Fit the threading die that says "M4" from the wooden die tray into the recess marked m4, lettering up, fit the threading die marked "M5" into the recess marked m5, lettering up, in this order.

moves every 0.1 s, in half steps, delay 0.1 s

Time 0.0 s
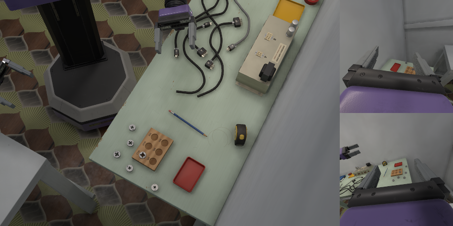C568 R391761374590507457456514411094e270743439 L502749402498507400406534505094e517761539

hold
R500504500 L500504500
R500512500e500512500 L500512500e500512500
R500526500e500526500 L500524500e500526500
R500540500e500542500 L500540500e500540500
R500552500e500550500 L500552500e500550500
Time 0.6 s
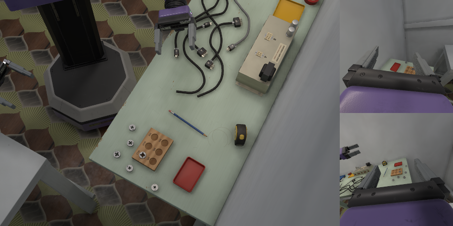C568 R391763374590507457456514411094e270745439 L502751402498507400406534505094e517763539

R500564500e501554498 L500564500e499558502
R500564500e501556498 L500566500e499560502
R500562500e501556498 L500564500e500560500
R500558500e500558500 L500558500e500558500
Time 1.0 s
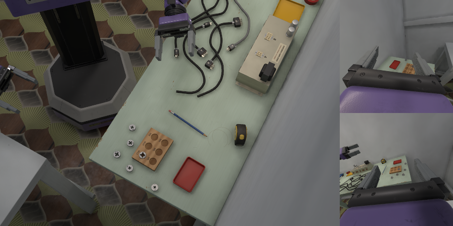C568 R391773374590507457456514411094e270753439 L502761402498507400406534505094e517772539

R500560500e500558500 L500558500e500558500
R500558500e500558500 L500556500e500558500
R500556500e500558500 L500558500e500556500
R500554500e500558500 L500556500e500556500
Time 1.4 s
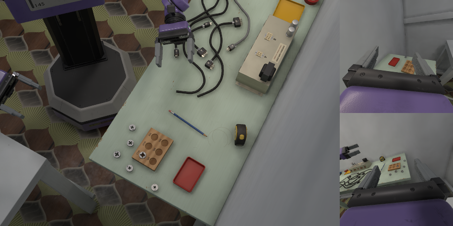C568 R391783374590507457456514411094e271763439 L502771402498507400406534505094e517782539

R500556500e500558500 L500556500e500556500
R500554500e499556502 L500554500e500556500
R500554500e500556500 L500554500e500556500
R500554500e500556500 L500554500e500556500
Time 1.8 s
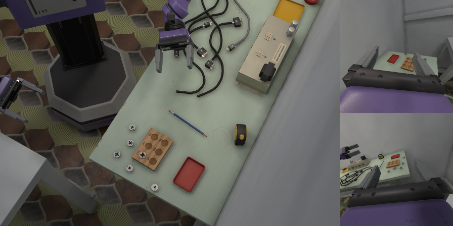C568 R391792374590507457456514411094e271773439 L502781402498507400406534505094e517791539

R500556500e500556500 L500554500e500556500
R500554500e499556502 L500552500e500554500
R500546500e499554502 L500546500e501552498
R500534500e498546504 L500534500e501542498
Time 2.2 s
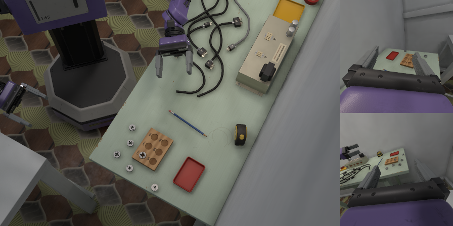C568 R392801374590507457456514411094e271782439 L502790402498507400406534505094e517801539

R499518502 L500520500
hold
hold
R500502500
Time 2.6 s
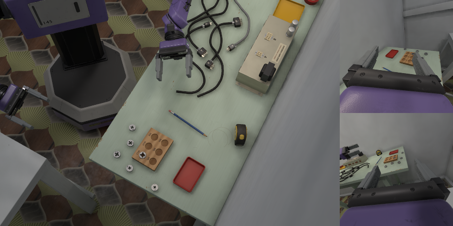C568 R391805374590507457456514411094e270788439 L502794402498507400406534505094e517806539

hold
hold
hold
L496508482509496505466
L494518460516492509500
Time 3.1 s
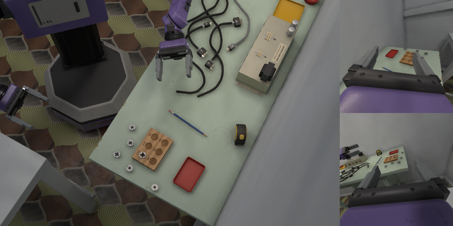C568 R391806374590507457456514411094e270788439 L502794402498507400406534505093e517806539

L489530435525488513500
L486538415527484517500
L485544401531482519500
L484548391533480520500
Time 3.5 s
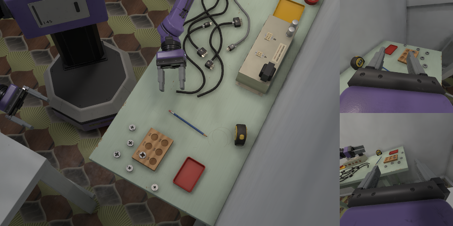C568 R391806374590507457456514411094e270788439 L501799391503521402403526502060e523798528

L481552388535480519500
L480558385537480520500
L478560386536482522500
L478560388534482521500
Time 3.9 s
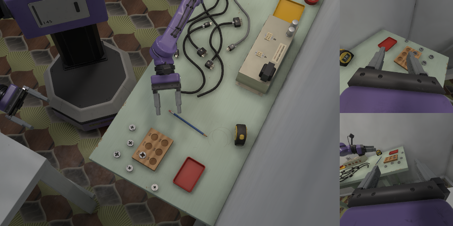C568 R391806374590507457456514411094e270788439 L498808372510540409401515495060e525778503

L479560400533482520500
L480556414531482519500
L483548434529484518500
L487538452525486516500
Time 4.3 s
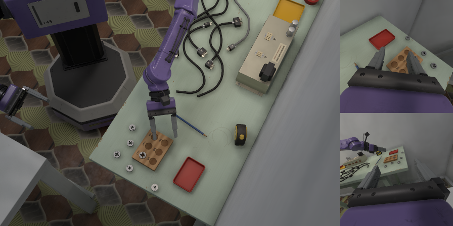C568 R391806374590507457456514411094e270788439 L495818355513558420401505487060e516768479

L492524473517492511500
L496512486509496505500
hold
hold
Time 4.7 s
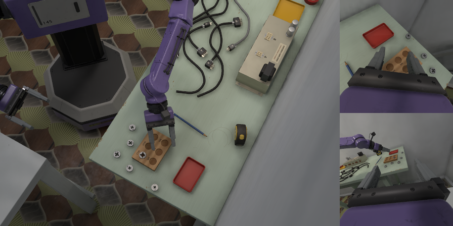C568 R391806374590507457456514411094e270788439 L494822350513566426402500482060e511767470

hold
L498502487500500500481
L493504471
L489506449502500501500
L483510430
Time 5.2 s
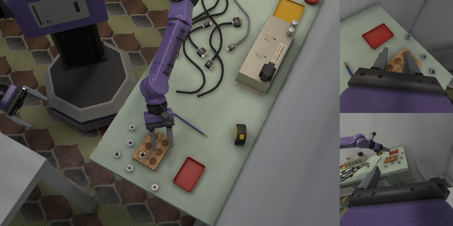C568 R391806374590507457456514411094e270788439 L494822349514566426402500482041e510767468

L481512413502500501500
L476514401502500501500
L477518395
L476520396502500501500
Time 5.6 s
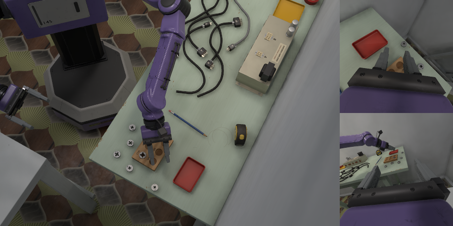C568 R391806374590507457456514411094e270788439 L491824335513568428402500482041e501771456

L479528412
L483534434
L490536460500500500500
L495532479
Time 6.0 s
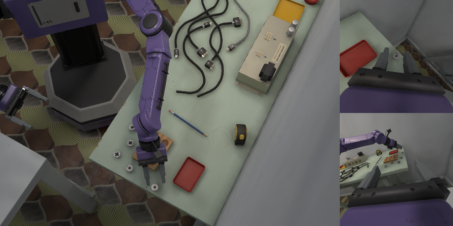C568 R391806374590507457456514411094e270788439 L488828321513569429402500482041e486781442

hold
hold
hold
L502502501
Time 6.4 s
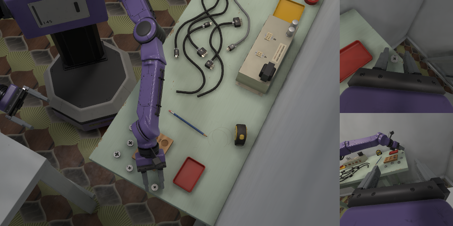C568 R391806374590507457456514411094e270788439 L487833317513569429402500482041e482786440

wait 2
L500500500
hold
L500506500
L500516500
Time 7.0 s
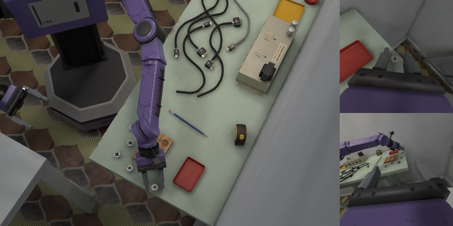C568 R391806374590507457456514411094e270788439 L487833317513569428402500482041e482786440

L501522498
L501522498
L500518500
L499514502
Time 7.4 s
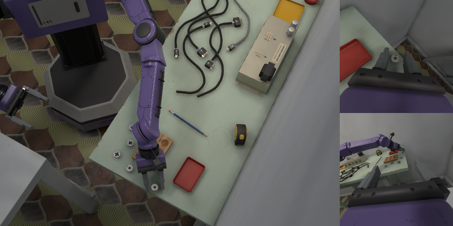C568 R391806374590507457456514411094e270788439 L487836317513569429402500482041e481787439

hold
hold
hold
L500500500500500500478
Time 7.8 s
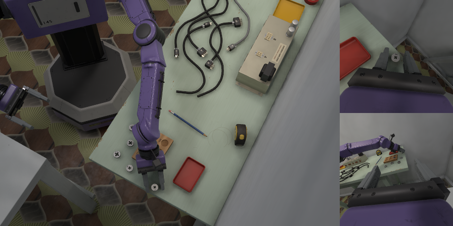C568 R391806374590507457456514411094e270788439 L487838317513569429402500482041e481788440

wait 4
L500500500500500500494
hold
hold
L500488500
L500476500
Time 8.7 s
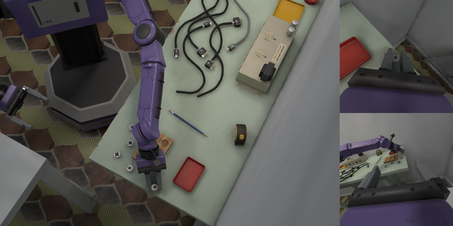C568 R391806374590507457456514411094e270788439 L487838317513569429402500482024e481788439

L502458508500498500500
L506446519
L513444543500496500500
L517454570501494498500
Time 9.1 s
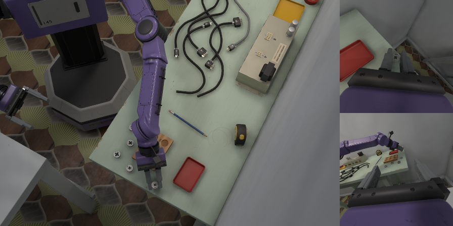C568 R391806374590507457456514411094e270788439 L488831319513569429402500481024e483784441

L524472599503494499500
L527486619502494501500
L527498626502494501500
L527504623502494501500
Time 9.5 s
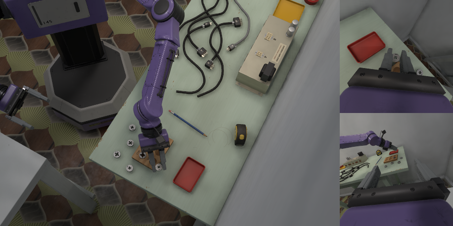C568 R391806374590507457456514411094e270788439 L491826335516568429402500478024e497772452

L524510611502494501500
L520516593502494501500
L516528568502494501500
L510536544
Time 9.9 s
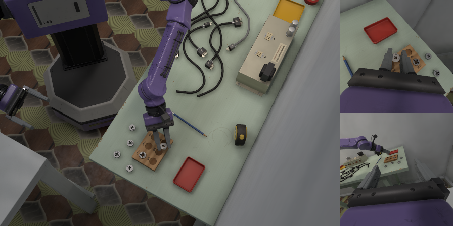C568 R391806374590507457456514411094e270788439 L495827353518569430403500475024e509767467

L506534523
L501524510
L499512502500498500500
hold
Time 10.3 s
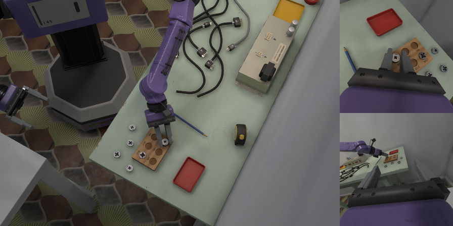C568 R391806374590507457456514411094e270788439 L496833357519569430404500473024e512768470

L500502500
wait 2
L500502500
L500506500
L500510500
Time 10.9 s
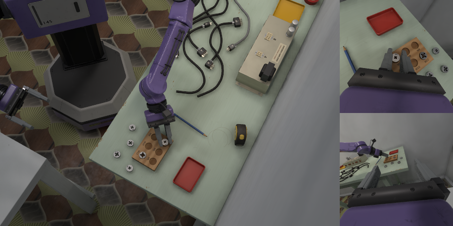C568 R391806374590507457456514411094e270788439 L496833357520569430404500472024e512768470

L500512500
L499510502
L500512500
L500508500
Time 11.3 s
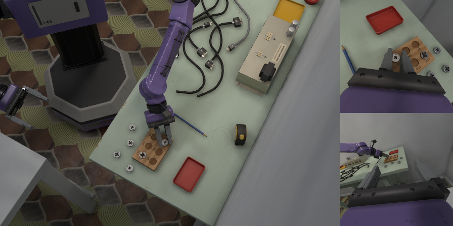C568 R391806374590507457456514411094e270788439 L496835357520569430404500472024e512769470

hold
hold
hold
L500500500500500500500
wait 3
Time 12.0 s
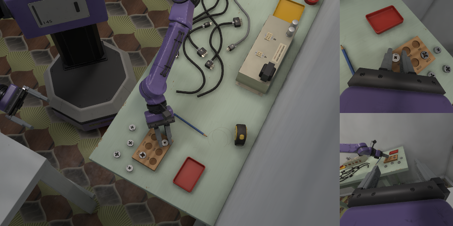C568 R391806374590507457456514411094e270788439 L496835357520569430404500472024e512769470

L500500500500500500510
L500500500500500500507
hold
hold
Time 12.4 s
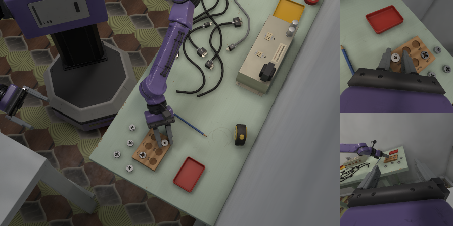C568 R391806374590507457456514411094e270788439 L496835357520569430404500472031e512769470

L500496500
L496490498503504499500
L489478494504508500500
L480462487506510501500
L465454477506510501500
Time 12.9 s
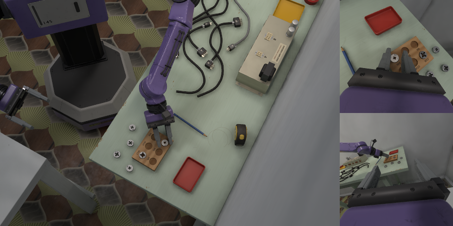C568 R391806374590507457456514411094e270788439 L495833356518570431403500475031e512769470

L444458461506510501500
L425468446508512502510
L412482436509512500500
L408496435509512500500
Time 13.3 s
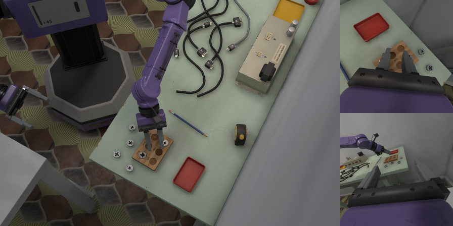C568 R391806374590507457456514411094e270788439 L486826349513573433402500481041e507766465

L410510435506512501500
L416520441506512501500
L431530451505512503500
L446532462504510502500
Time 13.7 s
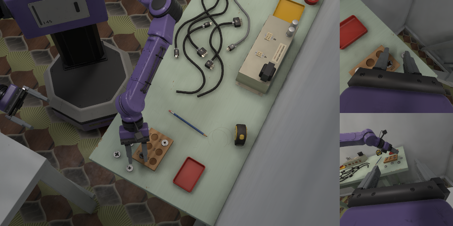C568 R391806374590507457456514411094e270788439 L471828338508576436401501488041e496768452

L464532474504510502500
L478524486
L489514494503504499500
L496506498
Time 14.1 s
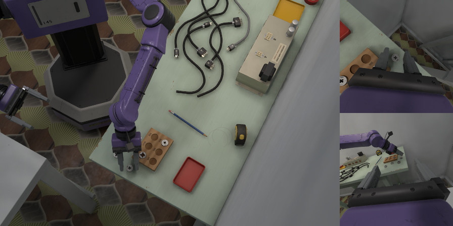C568 R391806374590507457456514411094e270788439 L465833334505578437400500493041e490773446

hold
hold
hold
L503508499
L503516499
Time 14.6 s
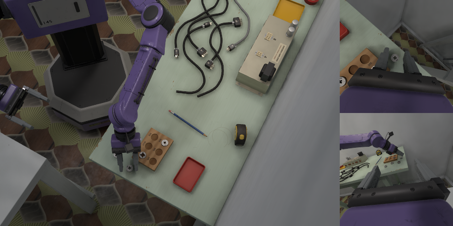C568 R391806374590507457456514411094e270788439 L464834334505578437400501493041e489773446

L503522499499500502500
L501522498
L501518498
L500514500
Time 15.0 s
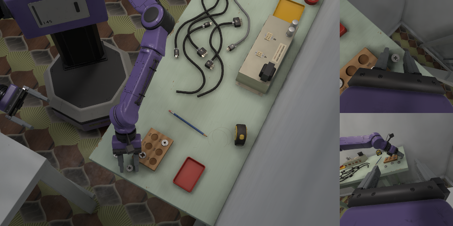C568 R391806374590507457456514411094e270788439 L465837334504578437400500493041e489775445

hold
hold
hold
L500500500500500500479
